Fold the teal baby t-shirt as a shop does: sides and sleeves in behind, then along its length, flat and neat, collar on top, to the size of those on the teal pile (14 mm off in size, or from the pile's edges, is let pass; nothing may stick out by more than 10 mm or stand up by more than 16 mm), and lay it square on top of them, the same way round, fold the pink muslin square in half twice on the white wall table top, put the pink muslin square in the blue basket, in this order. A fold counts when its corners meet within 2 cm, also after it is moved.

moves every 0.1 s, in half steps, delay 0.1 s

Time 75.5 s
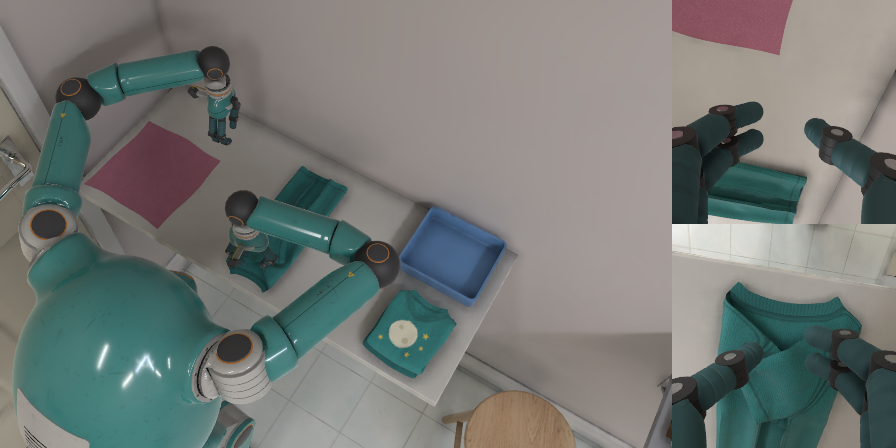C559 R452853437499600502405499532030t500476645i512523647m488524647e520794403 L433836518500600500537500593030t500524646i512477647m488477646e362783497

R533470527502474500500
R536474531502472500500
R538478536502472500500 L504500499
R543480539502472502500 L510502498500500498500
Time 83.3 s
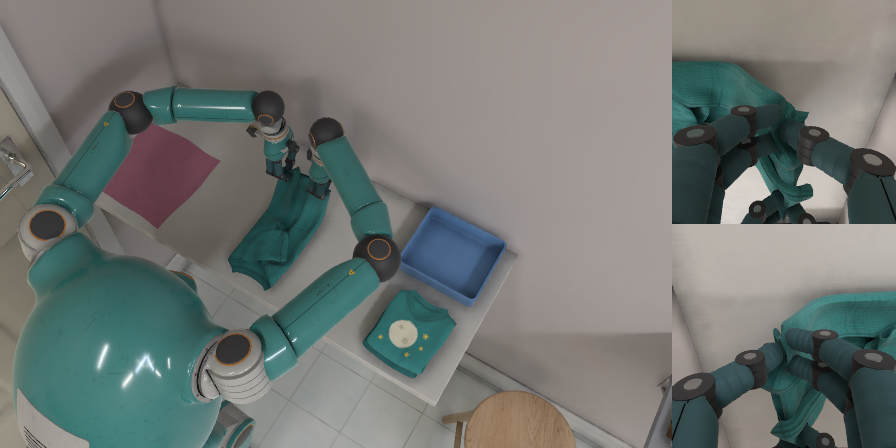C559 R492841479497599510448507415000t500491643i512508644m488509645e520789403 L470841492511599502553493585000t500506642i512492644m488492644e389787492

hold
hold
hold
hold
R497496496e501490496 L497498496
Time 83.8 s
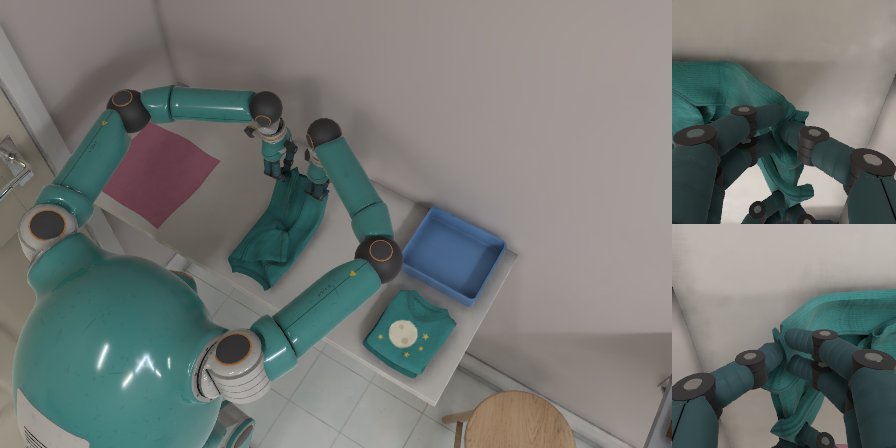C559 R491840479497599510448507415000t500491643i512508644m488509645e521788403 L469840491511599502553492585000t500506642i512492644m488492644e388787492

R494492491 L494494491
R492488487502500498500 L492490487502500498500
R489492482502500498500 L489490484
R487486480504500499500 L487484480504500497500
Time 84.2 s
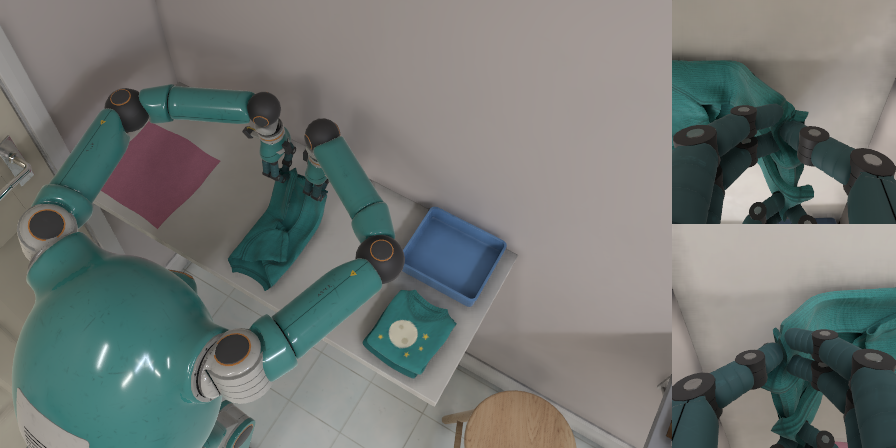C559 R490838477498599511448508415000t500491643i512508644m488509645e521787402 L468839489511599503553492585000t500506642i512492644m488492644e387786492

R486484476504500499500 L486484474
R483484470504500497500 L483484470504500499500
R480484467504500497500 L480486465504500499500e485484505
R475486462504500497500 L476486463506500497500e481482505
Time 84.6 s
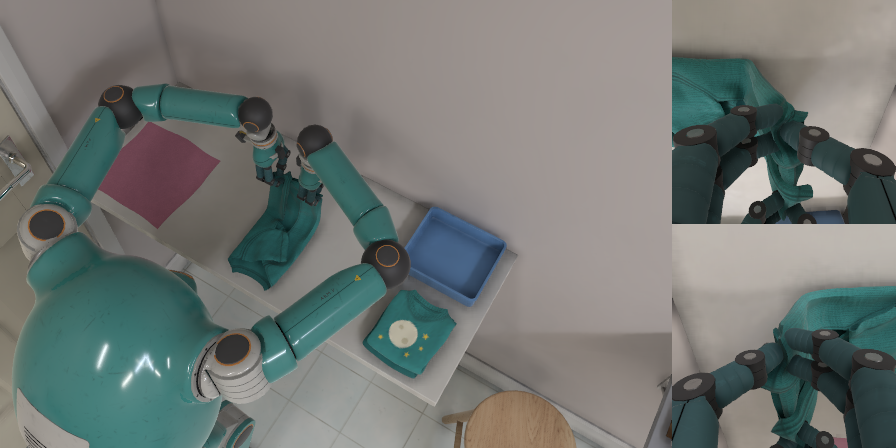C559 R487835472499599514448511415000t500491643i512508644m488508645e524785398 L465836484512599505552489584000t500506642i512492644m488492644e384784493

R475490458504500497500 L473490460506500497500
R473490458506500497500 L473490458506500497500
R472498456506500497500 L472498454504500497500
R470502452506500497500e511492480 L472502452504500497500
